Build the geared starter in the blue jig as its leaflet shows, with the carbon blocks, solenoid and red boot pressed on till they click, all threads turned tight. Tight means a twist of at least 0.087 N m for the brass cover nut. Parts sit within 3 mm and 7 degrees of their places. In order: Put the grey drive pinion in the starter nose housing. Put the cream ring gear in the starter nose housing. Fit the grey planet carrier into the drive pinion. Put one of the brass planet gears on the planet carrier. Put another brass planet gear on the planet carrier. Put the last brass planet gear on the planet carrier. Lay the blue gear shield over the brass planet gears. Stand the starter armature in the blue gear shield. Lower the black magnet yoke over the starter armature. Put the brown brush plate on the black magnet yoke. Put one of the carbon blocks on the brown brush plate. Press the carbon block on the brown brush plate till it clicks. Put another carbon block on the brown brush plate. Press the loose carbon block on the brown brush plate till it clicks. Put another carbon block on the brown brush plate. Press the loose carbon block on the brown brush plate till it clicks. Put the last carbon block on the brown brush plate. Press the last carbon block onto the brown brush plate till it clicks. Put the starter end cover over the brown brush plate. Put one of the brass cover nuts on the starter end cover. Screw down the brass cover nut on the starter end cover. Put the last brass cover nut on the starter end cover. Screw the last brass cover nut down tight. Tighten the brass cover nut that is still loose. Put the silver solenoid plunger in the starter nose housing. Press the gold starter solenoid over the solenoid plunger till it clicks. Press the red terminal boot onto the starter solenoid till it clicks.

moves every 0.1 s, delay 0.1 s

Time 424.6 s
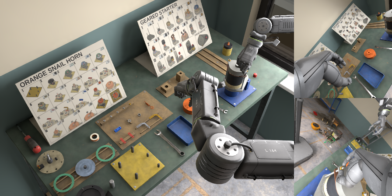C548 R608743510502600501440502420003t515528591i515551592m506536563r492534555l482533550e690688511 L537720448500600500544500410037t513486605i520436605m506436606r492466555l482468550e545666351

Ri500495500
R501499499501502500500t500499500i500499500
R502499499501518500500t500500498i500497498m500500499e514494502
R502499500501532500500t500505497i501494496m500500497r500500498l500500498
R502499500501541501500t501509495i502491494
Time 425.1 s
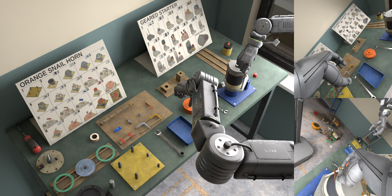C548 R608743509502600502432503427001t515529590i515548592m506537562r492534555l482533550e692686511 L537720448500600500544500410037t513486605i520436605m506436606r492466555l482468550e545666351

R502499500501544501500t501508496m500500497r500500497l501500498e527485500
R503500500501546501500t501508496i502489494m500500497l501501498
R503500499500546502500r500500498e517474497
R503500499500546502500m500500497r500500498l500500498
R502500499500545502500t501508497r500500498l500500498
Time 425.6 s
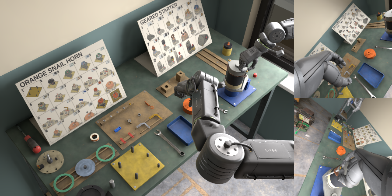C548 R609743510502600502401503485000t515530589i517548592m506537557r492534552l482534547e701678511 L537720448500600500544500410037t513486605i520436605m506436606r492466555l482468550e545666351

R502500498501545501500
R502500498501546501500m500500498r500500498l500500498
R502500498501546502500
R501500499501546502500
R501500499502546502500m500501498r500501499l500501499
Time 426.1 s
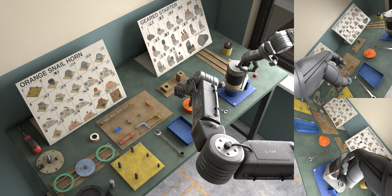C548 R609743510502600501413502549000t515530589i517548592m506537555r492533549l482534544e699674510 L537720448500600500544500410037t513486605i520436605m506436606r492466555l482468550e545667351

R501500499502546501500
R501500499502546501500e464497498
R501500499501542501500e462489495
R501500499501529500500r500501499l500501499e470484494
R501500500501516500500t501505498i500492496
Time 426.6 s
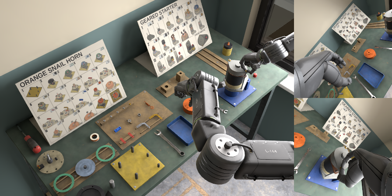C548 R609743510501600501454500589000t515530590i517548592m506538553r492534548l482535543e689673510 L537720448500600500544500410037t513486605i520436605m506436606r492466555l482468550e545666351

R501500500501505500500t501501499i500498499r499500500l500499500
R501500500501495500500t500499500i500501500r500499501l500499501
R502500500500475499500t500498500i500502500e516497501
R502500501499457499500t500498500i500503500
R502500501499444499500t500497500i500503500
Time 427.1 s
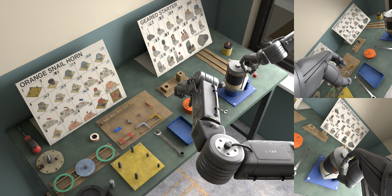C548 R609743510502600501442500581003t515528589i517550592m506538553r492534549l481534544e690670509 L537720448500600500544500410037t513486605i520436605m506436606r492466555l482468550e545666351

R502499501499440500500t500496501i500506500m500499502r500500501l500500501e538508503
R501499500499441500500i499504500m500500505r500500503l500500502
R500499500498443500500i499504500r500499503l500499503
R498498501499445501500i498502499m500500505r500499503e509515502
R497498501499446502500i498501500m499500504r500500504l501498503
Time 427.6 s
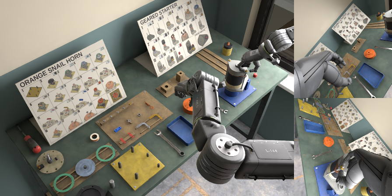C548 R609744510504600501402504517009t515525590i516555592m506537558r492533551l481534546e700671510 L537720448500600500544500410037t513486605i520436605m506436606r492466555l482468550e545666351

R498498501498444502500i498500500m499499504l501499503
R499498500498441501500r500501503l501500503
R500499498497439501500t500501500i500499500
R500499496497438500500t500505498i501496498m500500499r500500499l500501500
R500499496497450501500t500502499i500498499m500500501r499500500l500500501e462515499
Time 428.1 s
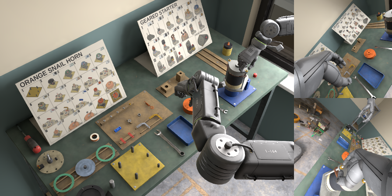C548 R609743510503600502422503438008t515525590i514555592m505536562r492534555l482533550e697683512 L537720448500600500544500410037t513486605i520436605m506436606r492466555l482468550e545666351

R500499496498470501500t500505498i501495498m500500499r500500499l500500499
Rt501507497i501493497m500500497r500500497l500500498
Rt501508497i502492497m500500497r500500497l501500498
Rt500497501i500501501m500500502r500500501l500500501
R501499499t500495502i499504503m500500502r500500502
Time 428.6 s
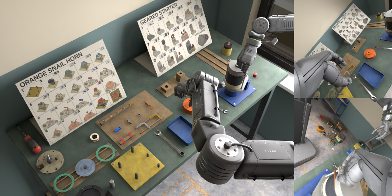C548 R608743510501600500448501414000t515530589i516549590m505536559r492534553l482533548e688687511 L537720448500600500544500410037t513486605i520436605m506436606r492466555l482468550e545666351

Rt500498501i499501501m500501503r500500503
R501499500501499500500t500504499i500496499m500501499r500500499l500500499
R501499500501498500500t501510496i502491496m500500497r500500497l500500498
R501500500500499500500t500504501i500496501m500500501r500500501l500500501
R501500499500504500500t500499501i500501501r500500502l500500501
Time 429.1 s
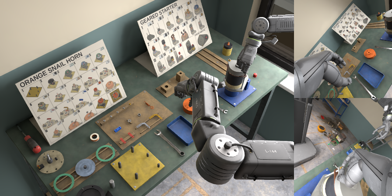C548 R608743510501600501449502414000t515530589i516549590m505537560r492534553l482533548e687687511 L537720448500600500544500410037t513486605i520436605m506436606r492466555l482468550e545666351

R502500499500517500500t500503499i500497499m500500501r500500501l500500501
R502501499501531500500t501506496i501494496m500500498r500500498l501500498
R502500499501540500500t500503499i500497499e530488501
R502500499501544501500m500500497r500500497
R502500500501546501500i501497498l500500498
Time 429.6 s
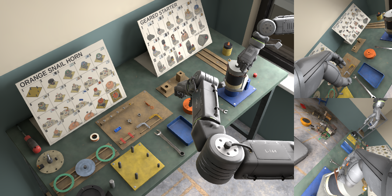C548 R608743510502600502423503437000t514530589i515549591m505536560r492534553l482533548e694685512 L537720448500600500544500410037t513486605i520436605m506436606r492466555l482468550e545666351

R502500500501546501500t501505498i501495497m500500498
R502500499500546501500t501506498i501493497m500500498r500501498l500500498e510471496
R502500499500545502500l500501498
R502500499500545502500t501507498i501492497m500500498
R502500499501545501500t501507497i502491496r500501498
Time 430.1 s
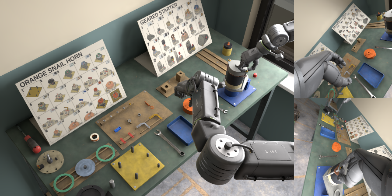C548 R609743510503600502400503499000t515530590i515549591m505536556r492534550l482534545e701675510 L537720448500600500544500410037t513486605i520436605m506436606r492466555l482468550e545666351

R501501499501546501500t501508496i502491495m500501498l500501499
R501500499501546502500
R501500499502546502500t501509496i501490494m500501498r499501498l500501498
R501500499502546502500
R501500500502546501500e467502499
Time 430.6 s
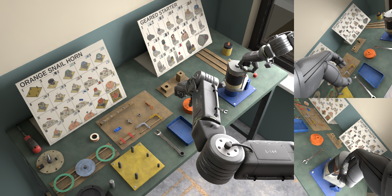C548 R609743509502600501426501567000t514531590i515549592m505538554r491536548l482535543e695672510 L537720448500600500544500410037t513486605i520436605m506436606r492466555l482468550e545666351

R501500500501543501500
R501500500501530500500e473496497
R502501500501516500500t501506497i501493496
Rt500502499i500498499
R502501500500497499500t500499500i500501500
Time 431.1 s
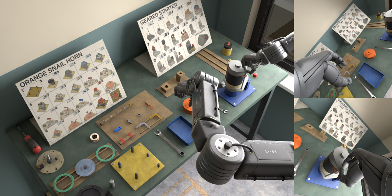C548 R609743509501600501457499590000t514530590i515549592m505538553r491536547l482535543e687671509 L537720448500600500544500410037t513486605i520436605m506436606r492466555l482468550e545666352

R502501501499477499500i500502500e516498501
R502501501499458499500t500497500i499503500
R502500501499444499500t500497500i499503500
R502499501499440499500t500495500i499504500
R501499501499441500500t500497500e526505501
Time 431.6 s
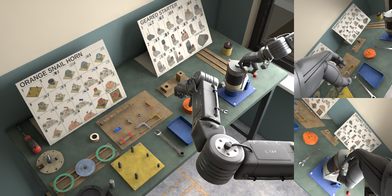C548 R609744510503600501421502561005t514528590i515552591m505538553r491536547l482535543e694671510 L537720448500600500544500410037t513486605i520436605m506436606r492466555l482468550e545666351

R500498501499443501500
R498498501499445501500i500502500e509520503
R498498501499446501500
R498499500498444501500m500500501r500500501l500500501
R499499499497441501500i500499500m500499503l500499502
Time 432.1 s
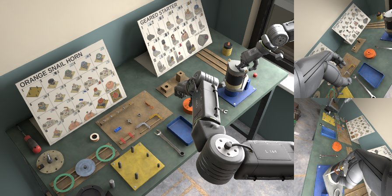C548 R609744510504600502401504484009t514525590i515555591m505538553r491536547l482535543e701676511 L537720448500600500544500410037t513486605i520436605m506436606r492466555l482468550e545666351

R499499497497439501500i500499500m500499509r500498508l501498507
R500498496497438501500t501504499i501496499m500499507r500498507l501498506e458521499
R500498496498448501500t501508497i501493497m500500502r500499503l501499502
R500498497498468501500t501510496i501491496m500500497r500500498l500500498
R501499498499486500500t500498501i500500501m500500502r500500501l500500501
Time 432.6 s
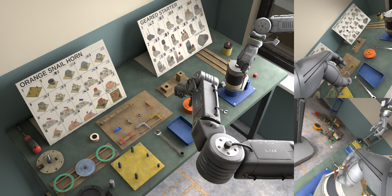C548 R608743510501600501449501414001t515530588i515550589m505536559r491534553l482533548e688687511 L537720448500600500544500410037t513486605i520436605m506436606r492466555l482468550e545666351

Ri499504503m500500502r500500502l500500501
Rt499495502i499505503m500501503r500499502l500500503
Ri499502501m500501502r500500502
Rt500502501i501497500m500500501
Rt500505500i501494499
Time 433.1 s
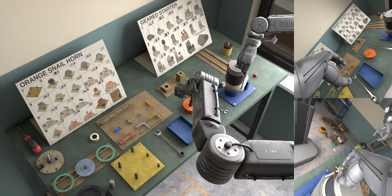C548 R608743509502600501452501412007t514525591i515553592m505537562r491534555l482533550e686687511 L537720448500600500544500410037t513486605i520436605m506436606r492466555l482468550e545666351

R501500499501501500500
R501500499501502500500t500504500i500495500
R501500499501505500500t500498500i499500500
R502500499500517500500t500501498i500497498m500500499r500500499l501500499
R502500499500530501500t501502498m500500498r500500498l501500498
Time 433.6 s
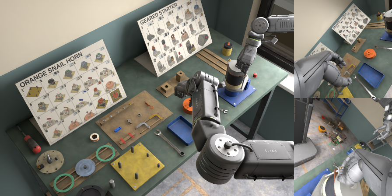C548 R608743509502600502449502414001t514529591i515549592m505536562r491534556l482533550e687687511 L537720448500600500544500410037t513486605i520436605m506436606r492466555l482468550e545666351

R502499500501540501500t501504498i501495498e530490502 Le500500503
R502499500501544501500m500500497r500500497l500500498
R502499500501545501500t501505499i501494498l500500498
R502500500501546501500t500505498i501493497m500500497r500500498l500500498e519477498
R502500499501546502500t500506498i501492496r500500498l500500498
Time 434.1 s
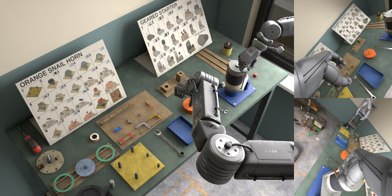C548 R608743510503600502407504464000t515530590i515548592m505536558r491534552l482533547e700681511 L537720447500600500544500410037t513486605i520436605m506436606r492466555l482468550e545666351

R502500499500546502500m500500498
R502500499500545502500t501507497i502491495m500500498r500501498l500501498
R502500499500545501500i502490494m500500498r500501498
R502500499501545501500t501508496i502489494m500500498
R502500499501546502500e486498500
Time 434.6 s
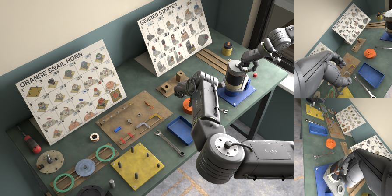C548 R609743510503600501404503529000t515530590i515549592m505537555r492534549l482534545e700673510 L537720448500600500544500410037t513486605i520436605m506436606r492466555l482468550e545666352

R502500499502546502500m500501498r500501498l500501498
R502500499502546502500
R502500499502546501500
R502500499502544501500e465496497
R502500500501532501500e470490495
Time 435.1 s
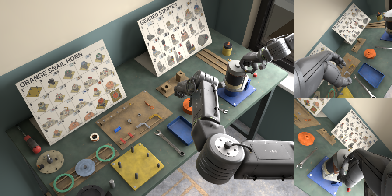C548 R609743510502600501443500582000t515530590i515548592m505537553r492535547l482535543e691673510 L537720448500600500544500410037t513486605i520436605m506436606r492466555l482468550e545666351

R502500500501518500500t500506497i501491495r500501499
Rt500502499i500497498r500501500
R502500500500498500500t500499500i500501500r500499500
R502500501500479500500i500502500r500499500e514497501
R502500501499459499500t500498500i500503500
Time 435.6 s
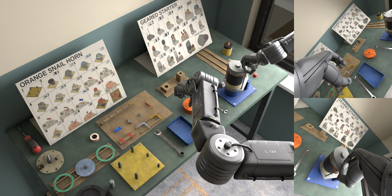C548 R609743510502600501454500589001t515529590i515549592m505537553r492535547l482535543e686671509 L537720448500600500544500410037t513486605i520436605m506436606r492466555l482468550e545666351

R502500501499445499500t500497500i500503500
R501499501499440499500t499495500i499506500m500500501r500500501l500500501e535505502
R501499500499441500500t500496501m500499505r500498502
R500499500499443501500i499505500m500499506r500499505l501498504
R498498501499445502500t500499501m500499506l500499503e510519503
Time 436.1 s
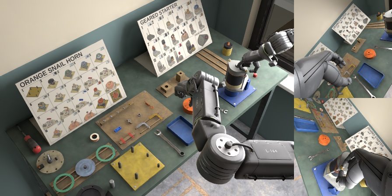C548 R610744510504600501403504523009t515524590i515555591m505536557r492533549l482535544e700671510 L537720448500600500544500410037t513486605i520436605m506436606r492466555l482468550e545666351

R497498501499446502500m500500505r500500503l501498505
R498499501498445501500r500500502
R499499499498442501500i500500501r500500502l501499503
R499499497497439500500t500501500i500499501r500500503l500500502
R500499496497438500500t500503498i500498499l500500501
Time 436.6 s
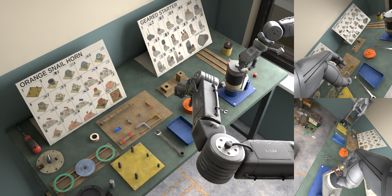C548 R609744510503600503412504452010t515524591i514556591m505536562r492533554l482533549e699681511 L537720448500600500544500410037t513486605i520436605m506436606r492466555l482468550e545666351

R500499496497446500500t500507497i501494497m500500498r500501499l500501499e458514498
R500499497498466501500t501510496i502491496m500500497r500500497l501500498
R500498498499484500500t501509497
R501498499500495500500t499495502i499502502m500500502r500500502l500500501
Rt500496501i499504503r500500502
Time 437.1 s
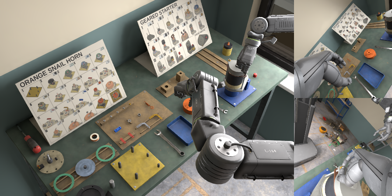C548 R608743510501600501453501412001t515530589i516550589m505536559r492534552l483533548e686687511 L537720448500600500544500410037t513486605i520436605m506436606r492466555l482468550e545666351

R501499498t500495502r500500503
Rt500499501i500499501l500500501
R501500499500503500500t500504501i501495500
R501500500500505500500t500505500
R502500500501506500500t500505500i501495500
